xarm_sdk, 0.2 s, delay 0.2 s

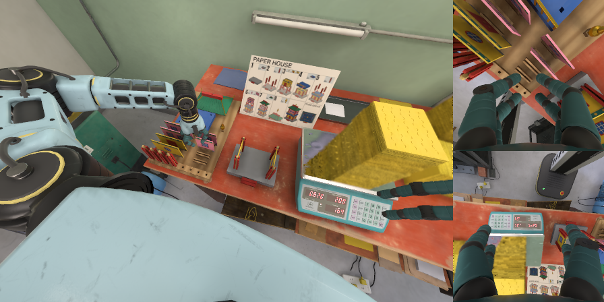R 302 -281 1196, 0 0 -100, -21 98 0, 112, tips 19 -66 131, 19 66 131, -19 66 131, -19 -66 131. L 382 295 961, -1 2 -100, 78 -63 -2, 22, tips 19 19 131, 19 -19 131, -19 -19 131, -19 19 132. Base. Head 25 60. Camera 113 28 1482, 45 21 -87, 43 -91 0
right.set_servo_cartesian([301.8, -281.3, 1195.6, 179.9, -0.1, -167.6])
right.set_gripper_position(850)
right.move_thumb(18.6, -65.9, 131.1)
right.move_index(18.6, 65.8, 131.2)
right.move_middle(-18.6, 65.7, 131.2)
right.move_ring(-18.6, -65.7, 131.2)
left.set_servo_cartesian([382.1, 294.6, 961.0, -178.9, -0.4, 51.1])
left.set_gripper_position(170)
left.move_thumb(18.6, 19.2, 131.3)
left.move_index(18.6, -19.3, 131.3)
left.move_middle(-18.6, -19.5, 131.3)
left.move_ring(-18.6, 19.3, 131.6)
base.move(0.0, 0.0, 0.0)
head.move(25.2, 60.0)

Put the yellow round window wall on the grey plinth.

right.set_servo_cartesian([301.7, -281.1, 1195.7, 180.0, -0.1, -167.6])
right.move_thumb(18.6, -65.8, 131.2)
right.move_index(18.6, 65.7, 131.2)
left.set_servo_cartesian([357.3, 371.1, 956.0, -179.3, -0.6, 71.0])
left.set_gripper_position(168)
left.move_thumb(18.6, 19.1, 131.3)
left.move_index(18.6, -19.1, 131.3)
left.move_middle(-18.6, -20.1, 131.2)
left.move_ring(-18.6, 19.2, 131.7)
base.move(-0.1, 0.0, 0.0)
